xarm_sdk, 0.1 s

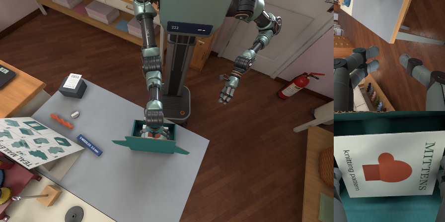R 603 -137 85, -1 -1 -100, 3 100 -1, 126, tips 0 -81 142, 12 80 143, -12 80 144. L 396 241 166, 72 -34 -60, -64 0 -77, 30, tips 0 24 146, 12 -23 147, -12 -23 147. Base. Camera 858 -109 914, -44 4 -90, -5 100 7
right.set_servo_cartesian([603.4, -136.8, 85.1, -179.6, -0.5, 178.4])
right.set_gripper_position(850)
right.move_thumb(0.0, -80.6, 142.2)
right.move_index(11.5, 79.9, 143.2)
right.move_middle(-11.5, 79.8, 143.6)
left.set_servo_cartesian([395.5, 240.6, 166.1, -128.1, -12.8, -105.6])
left.set_gripper_position(202)
left.move_thumb(0.0, 24.1, 145.9)
left.move_index(11.5, -23.0, 146.7)
left.move_middle(-11.5, -22.9, 147.0)
base.move(0.0, 0.0, 0.0)

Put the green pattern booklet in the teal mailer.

right.set_servo_cartesian([608.6, -138.9, 40.4, -179.8, -0.2, 178.0])
right.move_thumb(0.0, -68.9, 146.6)
right.move_index(11.5, 71.5, 146.5)
right.move_middle(-11.5, 70.3, 147.6)
left.set_servo_cartesian([395.8, 239.5, 166.4, -128.1, -12.7, -105.6])
left.set_gripper_position(203)
left.move_thumb(0.0, 24.2, 145.8)
left.move_index(11.5, -23.2, 146.7)
left.move_middle(-11.5, -23.0, 146.9)
